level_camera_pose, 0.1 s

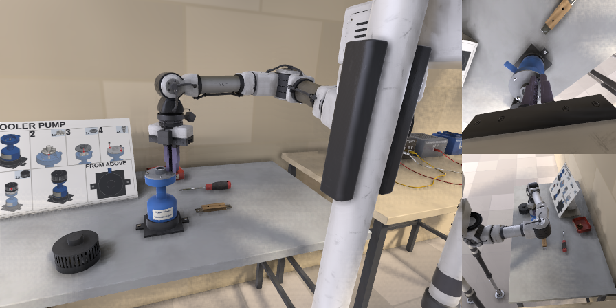R -157 259 667, 0 100 0, 96 0 -27, 8. Base. Camera 441, 1 31 95, 100 -4 0
R461565417500600500596500473008 B500500500

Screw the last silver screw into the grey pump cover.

R461565417500600499569499428005
